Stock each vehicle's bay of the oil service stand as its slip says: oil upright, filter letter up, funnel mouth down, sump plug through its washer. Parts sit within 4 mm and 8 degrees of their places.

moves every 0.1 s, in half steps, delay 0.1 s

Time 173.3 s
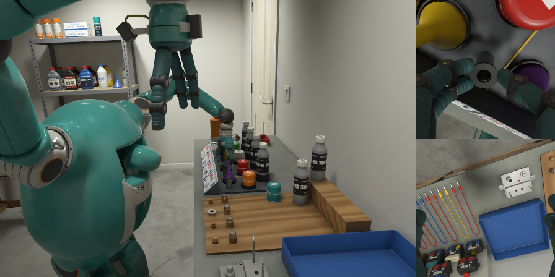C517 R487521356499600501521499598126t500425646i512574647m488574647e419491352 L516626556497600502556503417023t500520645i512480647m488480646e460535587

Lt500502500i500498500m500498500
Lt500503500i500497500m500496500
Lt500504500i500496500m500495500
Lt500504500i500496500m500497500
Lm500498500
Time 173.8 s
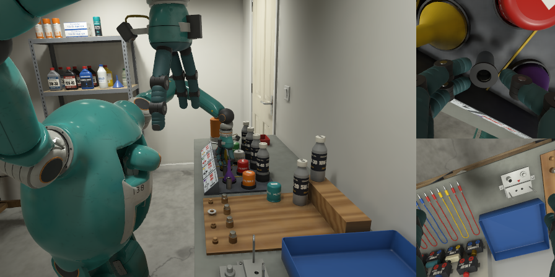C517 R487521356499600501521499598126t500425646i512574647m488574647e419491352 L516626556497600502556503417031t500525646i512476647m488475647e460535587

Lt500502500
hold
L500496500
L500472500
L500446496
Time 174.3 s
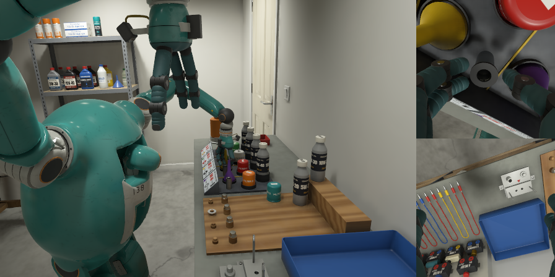C517 R487521356499600501521499598126t500425646i512574647m488574647e419491352 L516626556497600502556503417035t500527646i512474647m488474647e460535587

L498422484
L493410467
L489424440500506500500
L485454416500512500500
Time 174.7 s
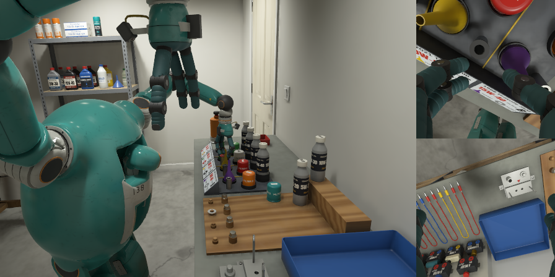C517 R487521356499600501521499598126t500425646i512574647m488574647e419491352 L515609551498600502556503417036t500527646i512474647m488474647e456530587

L481486400500516500500e542510487
L479510396500518500500e555514481
L479526396498518499500
L480538399497518501500
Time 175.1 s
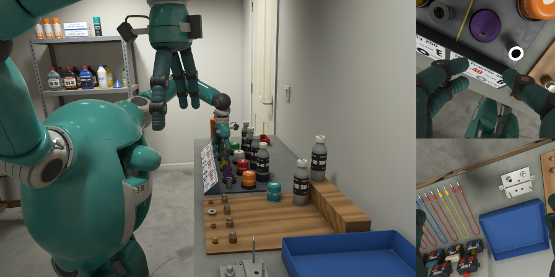C517 R487521356499600501521499598126t500425646i512574647m488574647e419492352 L511607530498600503545503411036t500527646i512474647m488474647e463532585

L480540399497518501500
L480542402500516500500
L480540402500516500500
L479542400498518499500
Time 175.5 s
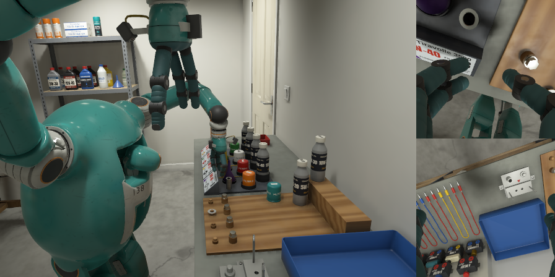C517 R487521356499600501521499598126t500425646i512574647m488574647e419492352 L507616509499600503533503406036t500527646i512474647m488474647e480539577

L479540400498518499500e573542431
L479540400498516499500e570542417
L480538402498516499500e564544413
L479540408499516502500e554546413
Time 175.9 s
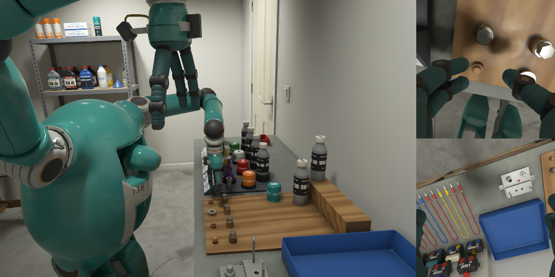C517 R487521356500600501521499598126t500425646i512574647m488574647e419491352 L502624487500600503521503402036t500527646i512474647m488474647e496549561

L482532424500510500500
L489522443
L493512470
hold
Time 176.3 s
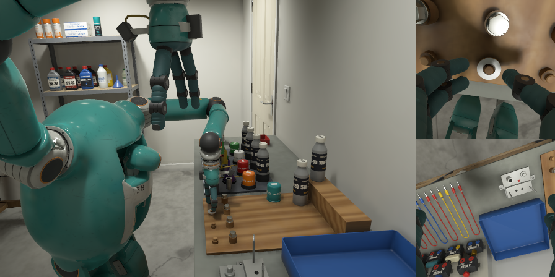C517 R487521356499600501521499598126t500425646i512574647m488574647e419491352 L499631472500600503515503401036t500527646i512474647m488474647e506558543

hold
hold
L497512501
L497522501
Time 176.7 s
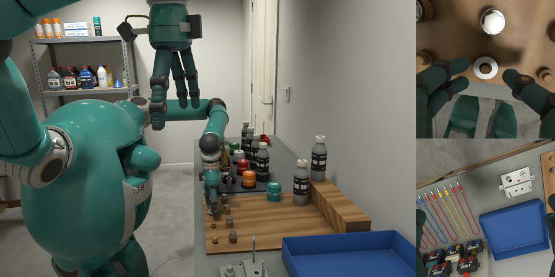C517 R487521356499600501521499598126t500425646i512574647m488574647e419491352 L499631472500600503515503401036t500527646i512474647m488474647e506558543

L497526501
L500522500
L500514500
hold
